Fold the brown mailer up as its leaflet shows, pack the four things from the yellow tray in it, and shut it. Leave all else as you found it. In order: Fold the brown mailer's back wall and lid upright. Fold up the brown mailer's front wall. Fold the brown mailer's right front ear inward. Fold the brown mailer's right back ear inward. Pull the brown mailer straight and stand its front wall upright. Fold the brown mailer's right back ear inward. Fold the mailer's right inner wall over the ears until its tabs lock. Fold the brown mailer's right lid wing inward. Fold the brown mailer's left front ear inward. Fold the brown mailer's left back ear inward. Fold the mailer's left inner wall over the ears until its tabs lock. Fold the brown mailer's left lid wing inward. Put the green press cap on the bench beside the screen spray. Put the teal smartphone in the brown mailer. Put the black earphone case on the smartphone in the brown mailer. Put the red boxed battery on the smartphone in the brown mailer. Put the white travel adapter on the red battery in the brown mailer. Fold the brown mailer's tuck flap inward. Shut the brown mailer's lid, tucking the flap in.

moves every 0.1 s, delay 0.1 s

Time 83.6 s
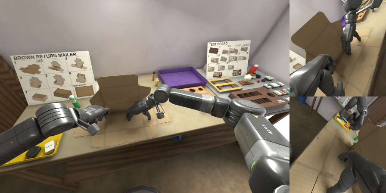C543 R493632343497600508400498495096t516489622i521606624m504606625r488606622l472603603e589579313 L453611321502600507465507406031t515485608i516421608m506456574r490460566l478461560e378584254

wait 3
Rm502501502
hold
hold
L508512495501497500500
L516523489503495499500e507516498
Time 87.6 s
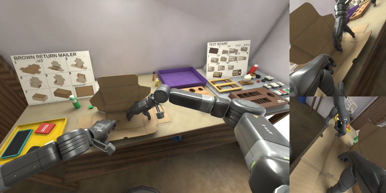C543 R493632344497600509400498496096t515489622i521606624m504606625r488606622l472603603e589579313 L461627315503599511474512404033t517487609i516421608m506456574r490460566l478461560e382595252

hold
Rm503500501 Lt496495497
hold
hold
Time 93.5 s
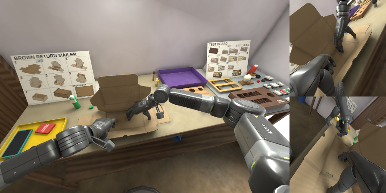C543 R493632344497600509400498496096t516489622i521606624m504606625r488606622l472603603e589579313 L460625317503599511474511404032t517486608i516421608m506456574r490460566l478461560e382594253

L493489538
L492494538500501500500t496495499
L492493519499502501500
L492484495499504501500e490485497
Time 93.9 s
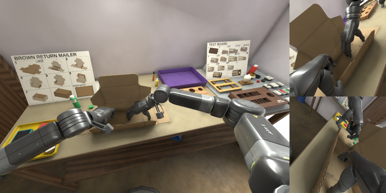C543 R493632344497600509400498496096t516489622i521606624m504607625r488606622l472603603e589579313 L458620329503599511473511404030t515483607i516421608m506456574r490460566l478461560e384591259

L490478478498506501500
L487480476497507501500t499499500
L490488483497505501500t502502501
L495494493t503503501
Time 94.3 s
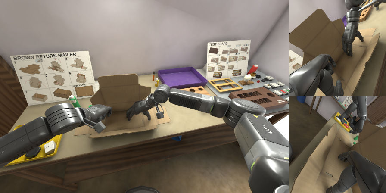C543 R493632344497600509400498496096t517489622i521606624m505607625r488606622l472603603e589579313 L454613323502600508467508406028t513482607i516421608m506456574r490460566l478461560e379585256

L499499499499501500500
Rm503497502
hold
Rt501504501
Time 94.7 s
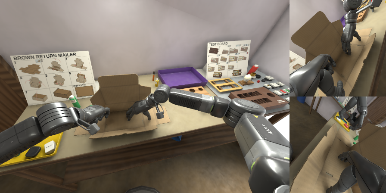C543 R493632344497600508400498496096t517489622i521606624m505606625r488606622l472603603e589579313 L453612321502600507465507407031t516484608i516421608m506456574r490460566l478461560e378583254

Rm502497501
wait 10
Rm503498502
hold
hold
hold
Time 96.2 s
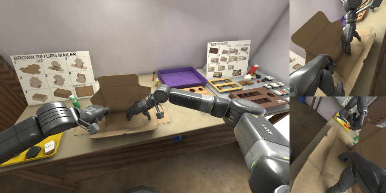C543 R493632344497600508400498496096t516488622i521606624m504606625r488606622l472603603e589579313 L453612321502600506465507407031t516485608i516421608m506456574r490460566l478461560e378583255

hold
hold
hold
Rt501504501
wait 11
Rt500505501
hold
hold
hold
hold
Lt500501501i500499502m500500501
Lt501505508i500493510m499499512r500500503l501500501
Lt502513514i502483515m498489532r499499524l502503513
Lt498522514i503480513m498459547r496473551l499490537
Lt498522508i504484507m499446539r497446552l495458546
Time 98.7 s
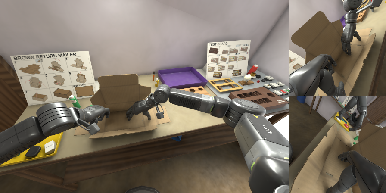C543 R493632344497600508400498496096t516489622i521606624m504606625r488606622l472603603e589579313 L453612321502600506465507407048t517493619i516408622m505453596r490461580l480464567e378583255

Lt499514502i504493502m500454519r498436531l491439531
Lt500505500i503497500m500475502l494448508
Lt500502499i502497499m500487499r501482498l498472495
Lr500493498l500489496
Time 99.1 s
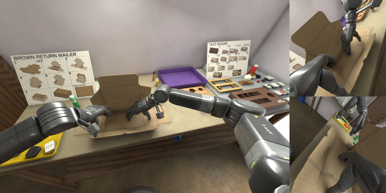C543 R493632344497600508400498496096t516489622i521606624m504606625r488606622l472603603e589579313 L453612321502600506465507407096t516511623i521396625m504402626r487400623l472408608e378583255

Rm504497501 Lm500495500r500497499l500494497
Ll500496498
Lt500501500
hold
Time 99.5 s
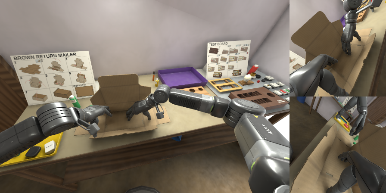C543 R493632344497600508400498496096t516488622i521606624m504606625r488606622l472603603e589579313 L453612321502600506465507407096t515512623i521398625m504394625r487393622l472397603e378583255

hold
hold
hold
Rm503497502 L517506499502504499500
L532513497504507498500
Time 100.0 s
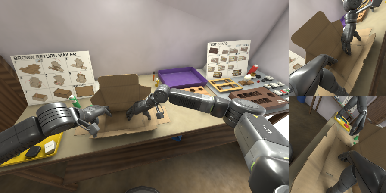C543 R493632344498600508400498496096t516488622i521606624m504606625r488606622l472603603e589579313 L453612321502600506465507407096t515512623i521398625m504394625r487393622l472395602e378583255

Rt500505501 L537519496504507498500
L528520498503505498500
L517520500502503499500
L508518503
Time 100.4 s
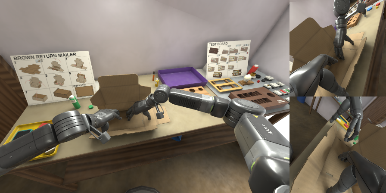C543 R493632344497600508400498496096t516489622i521606624m504607625r488606622l472603603e589579313 L464618320505599511458512410096t515512623i521398625m504394625r487393622l472395602e383590258

L502511508
L499505511
L498499510
L497497508499498500500
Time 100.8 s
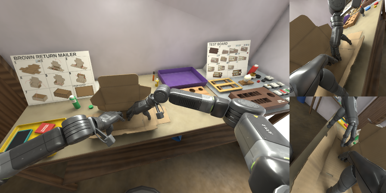C543 R493632344497600508400498496096t516489622i521606624m504607625r488606622l472603603e589579313 L466623323505599512457513411096t516513623i521398625m504394625r487393622l472395602e385592258

Rt499504501 L497495508499497500500
Rm504496502 L497495510499496500500
L496494512498495501500t498498501
L495494513497494501500t498497501
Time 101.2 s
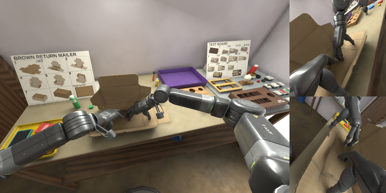C543 R493632344497600508400498496096t516488622i521606624m504606625r488606622l472603603e589579313 L466621325505599511460512409096t516514622i521398625m504394625r487393622l472395602e386592260

L495495515496494502500
Rm504497502 L495498515496494502500t497497501
L495506514495493502500t497496501
L496516509495494501500e506501506
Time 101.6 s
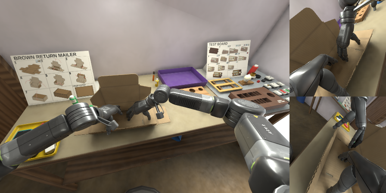C543 R493632344497600508400497497096t516488622i521606624m504606625r488606622l472603603e589579313 L464619330502600506467507406096t517514622i521398625m504394625r487393622l472395602e388590264

Rt499505501 L497525504496496501500t497495502
L498529501497498500500t497493502
L498528502494499497500
L496525503490499494500t498494502
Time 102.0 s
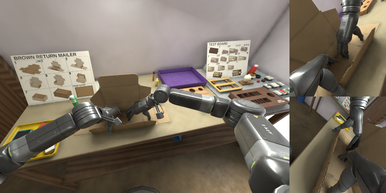C543 R493632344497600509400497497096t516489622i521606624m504606625r488606622l472603603e589579313 L463626331501600501473501404096t514514622i521398625m504394625r487393622l472395602e390592265

L496523502491499495500t499496501
R504514497 L497520499t500498501
R507499496 L497520497497500499500t500499500
R511481496498500497500m504495501 Lt501500500
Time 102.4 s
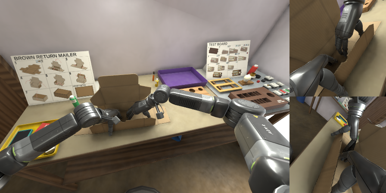C543 R494632344497600508400498497096t515490623i521606624m504608626r488606622l472603603e590579313 L462631332507600495474497403096t514508624i521398625m505394623r487393622l472395602e390594264

R515465497499503497500t501500500 Lt500502500m499500503
R518457498501507498500t501496500m499500499 Lt500502500
R524464496502511497500t500495500m497503499 Lt500502500m499499504
R528471494503514497500e528478487
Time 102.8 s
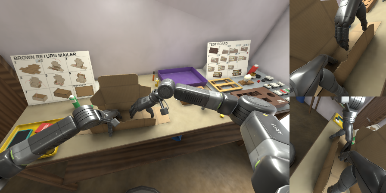C543 R499621342501600508400501500096t515492623i521606624m507603626r488606622l472603603e594574312 L462631332507600497474499404096t514511623i521398625m505395623r487393622l472395602e389594263

R532477492504515496500t500499500 Lt500501500
R535482488504515496500 Lm498498503
R538488484504513497500
R542494480505511498500 Lm498497503
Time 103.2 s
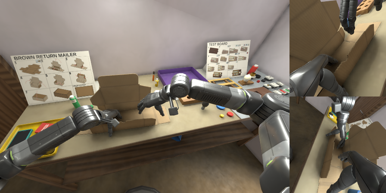C543 R511611338507599513402504519096t515488623i521606624m505606626r488606622l472603603e605567306 L462631332507600498474500403096t515513623i521398625m505395625r487393622l472395602e389594263

R543498477505510498500
R541499476505509498500
R527500485
R511501495 Lt501500500m499496501
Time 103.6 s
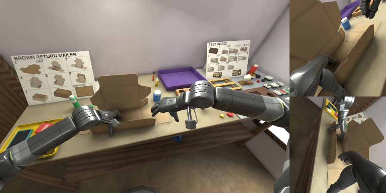C543 R528609330511598519406504534096t515488623i521606624m505606626r488606622l472603603e619563291 L462631332508600498474500404096t515512623i521398625m504395626r487393622l472395602e389594263

R500501502499500499500
hold
Lm499495500
Rm499499500 Lt499499500m498495500
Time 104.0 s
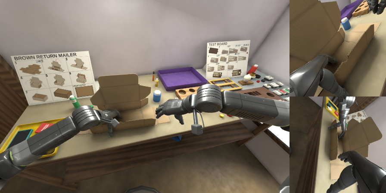C543 R531610328512597519406505535096t515488623i521606624m505606626r488606622l472603603e622562288 L462631332508600499474501404096t516513623i521398625m504395626r487393622l472395602e389594263

Ri498500500m499483499r500492501l500499500
Ri496500500m500455486r500462496l502480506 Lt498499500m498495501
Ri495500500m502443461r502437470l505450497
Rm502458453r502445450l507439470 Lm499494501
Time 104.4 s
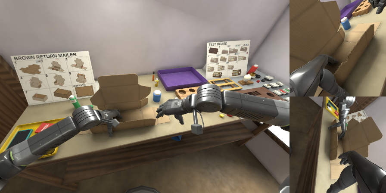C543 R531609328512597519406505535081t515488623i517606624m504562612r487568617l474581609e621562288 L462631332507600498474500403096t516512623i521398625m504395625r487393622l472395602e389594263

Rm502481463r502472450l505458452
Rr501495472l502484462
Rl500500481 Lt499499500
Rr501500498l500501496
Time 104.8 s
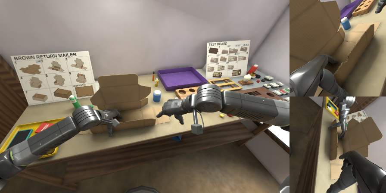C543 R531609328512597519406505535072t515488623i516606624m506543575r490540568l478538564e621562288 L462631332507600498474500403096t515512623i521398625m504394625r487393622l472395602e389594263

Rr500500498l500501497 Lt499498500
Rl501500498 Lm499493501
hold
Lt500498500
hold
Lt500497501i500497499
Lt500499500
Lm499492501
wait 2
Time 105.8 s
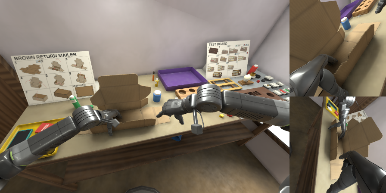C543 R531609328512597519406505535072t515488623i516606624m506543575r490540566l479539560e621562289 L462631332507600498474500403096t516508623i521396625m504394625r487393622l472395602e389594263

hold
hold
hold
Lt499500500
Lm499491500
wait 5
Lt498499500
hold
Lm499490499
hold
hold
hold
Lt500500501
hold
Lt500499500m499491500
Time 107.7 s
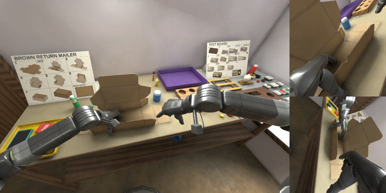C543 R531609328512597519406505535072t515488623i516606624m506543575r490540566l479539560e621562289 L462631332507600498474500403096t515508623i521396625m504393625r487393622l472395602e389594263

Lt500499500
hold
hold
Lt500499500
Lm499491501
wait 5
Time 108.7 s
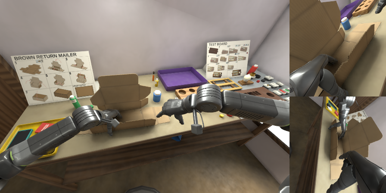C543 R531609328512597519406505535072t515488623i516606624m506543575r490540566l479539560e621562289 L462631332507600498474500403096t516508623i521396625m504394625r487393622l472395602e389594263

hold
hold
Lm499490499
hold
hold
hold
hold
hold
hold
Lm499490500
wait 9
R504518501502496499500
R507535500503492499500
R501542501503493499500
R490535504501496500500
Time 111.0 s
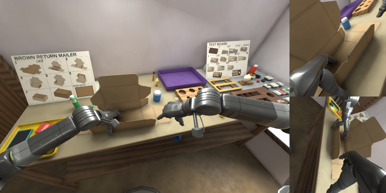C543 R532618328512597522405505529072t515488623i516606624m506543575r490540566l479539560e623565286 L462631332507600498474500403096t516508623i521396625m504394625r487393622l472395602e389594263

R483526510499499500500
R483521516496501501500
R485514524493502502500e484507520
R486508530491501503500i499500500
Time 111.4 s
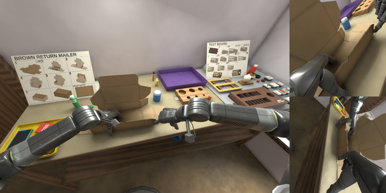C543 R528627330511597522404505528072t515488623i516606624m506543575r490540566l479539560e619569291 L462631332507600498474500403096t516508623i521396625m504394625r487393622l472395602e389594263

R483504533490498503500
R478503530489495503500
R473502524488491502500i499502499
R471502519488488502500
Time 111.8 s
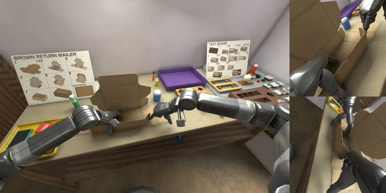C543 R521629340507599509403505525071t515488623i515604624m506543575r490540566l479539560e611571300 L462631332507600498474500403096t516508623i521396625m504394625r487393622l472395602e389594263

R470502512489486502500
R471502505490485502500
R474501498492486501500i500505498
R477501494493488500500i500506498
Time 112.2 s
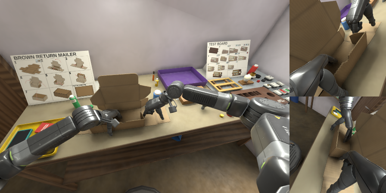C543 R511629344505600495400505507070t515488623i515602625m506543575r490540566l479539560e599574309 L462631332507600498474500403096t516508623i521396625m504394625r487393622l472395602e389594263

R483502490495492500500
R488503488496495500500i500506498
R492503486497496500500 Lm498489499
R493502487498497500500
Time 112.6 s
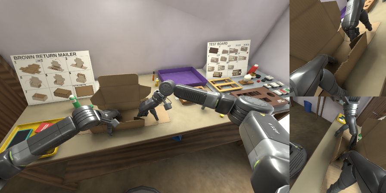C543 R504630340506599488400505494072t515488623i514607623m506543575r490540566l479539560e592576313 L462631332507600498474500403096t516508623i521396625m504394625r487393622l472395602e389594263

R495502492498498500500
R498501499499499500500i501501500
R503501510501501500500i501500500
R508500519503504500500e505494499
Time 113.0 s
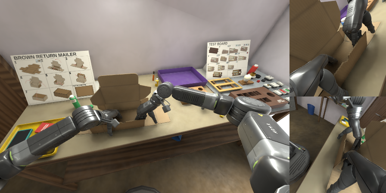C543 R502630336506599486400505491073t515488623i514608623m506543575r490540566l479539560e591577313 L462631332507600498474500403096t516508623i521396625m504393625r487393622l472395602e389594263

R514500523504508500500i501499501
R519500520505510500500i501498501
R522500513506512499500
R522500507507514499500
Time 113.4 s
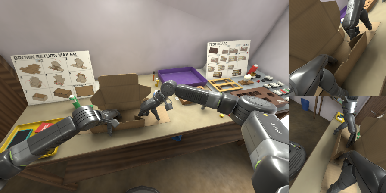C543 R508630343505600492400505502072t515488623i516607623m506543575r490540566l479539560e597574310 L462631332507600498474500403096t516508623i521396625m504393625r487393622l472395602e389594263

R520500500507516499500 Lm499490500
R517500495507516498500i499500500 Lt499500500
R515499492507516498500
R513499493506515499500
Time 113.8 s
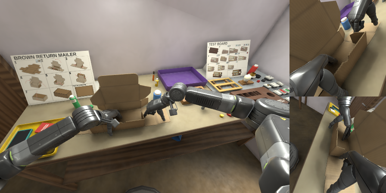C543 R515630343505600500402505520072t515488623i516606624m506543575r490540566l479539560e604572306 L462631332507600498474500403096t516508623i521396625m504393625r487393622l472395602e389594263

R509500496503510499500
hold
R500501501500501500500
R499501502500500500500 Lm499491499
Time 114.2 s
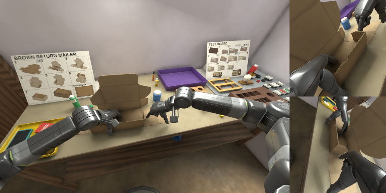C543 R519629341507600504406505534072t515488623i515606624m506543575r490540566l479539560e609571302 L462631332507600498474500403096t516509623i521396625m504393625r487393622l472395602e389594263

hold
hold
Lm499491500
hold
hold
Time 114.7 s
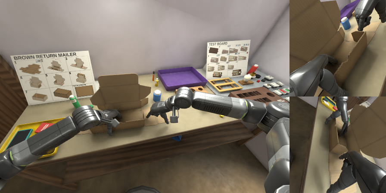C543 R519629341507600504406505534072t515488623i515606624m506543575r490540566l479539560e609571302 L462631332507600498474500403096t516509623i521396625m504393625r487393622l472395602e389594263

Lm499491501
hold
hold
hold
hold
hold
hold
hold
Lm498490500
hold
hold
hold
hold
hold
Lm499490499
hold
hold
hold
hold
hold
hold
hold
hold
hold
hold
Lm499491500
hold
Lt499499500
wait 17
Lm498491500
hold
hold
hold
hold
Lt500499500
Lm499491500
hold
hold
hold
hold
hold
hold
hold
R503490518494505503500
R507479534489510505500
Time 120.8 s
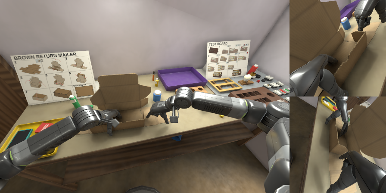C543 R519629341507600504406505534072t515488623i515606624m506543575r490540566l479539560e609571302 L462631332507600498474500403096t516508622i521396625m504393625r487393622l472395602e389594263

R510471547485513507500
R510472545485513507500e490491511 Lm499492500
R505476541486514506500e488492512
R500481535489516504500e487493512
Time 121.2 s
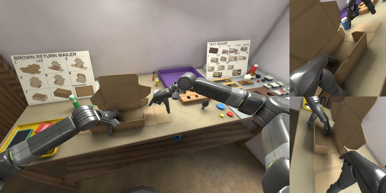C543 R522619356497599485413505549072t515488623i515606624m506543575r490540566l479539560e606569305 L462631332507600498474500403096t516508622i521396625m504394625r487393622l472395602e389594263

R492488527491518502500e486495512
R487492522493520500500
R484495519494520499500
R484497518495519499500
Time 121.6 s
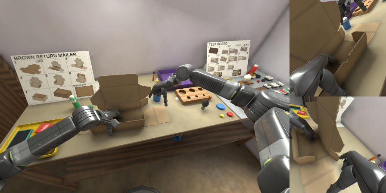C543 R519614365489596475427509567072t515488623i515606624m506543575r490540566l479539560e601567310 L462631332507600498474500403096t516508622i521396625m504394625r487393622l472395602e389594263

R484505512496515499500
R483514506497510500500
R484521499
R489524494
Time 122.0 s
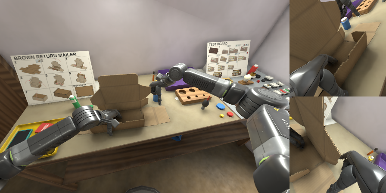C543 R513616368485595473440513579072t515488623i515606624m506543575r490540566l479539560e595567313 L462631332507600498474500403096t516508622i521396625m504393625r487393622l472395602e389594263

R500518488
R511510482
R517503478501499499500
R515503476501497499500
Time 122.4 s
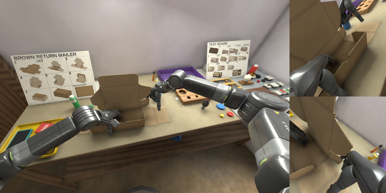C543 R514622363485595473440513579072t515488623i515606623m506543575r490540566l479539560e597569311 L462631332507600498474500403096t516508622i521396625m504393625r487393622l472395602e389594263

R509504483502491499500e513496491
R505505491503486498500
R503506497504482497500i501499501
R502507498505480497500
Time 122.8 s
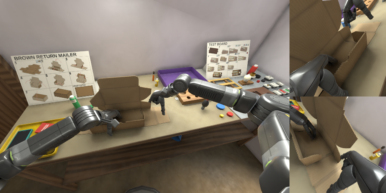C543 R518623356490596475431511571072t515488623i515606623m506543575r490540566l479539560e603568307 L462631332507600498474500403096t516508622i521396625m504393625r487393622l472395602e389594263

R502507499505479497500 Lt499500500
R501507498506480497500
R498508496507481496500
R494508492509482496500 Lm498492501
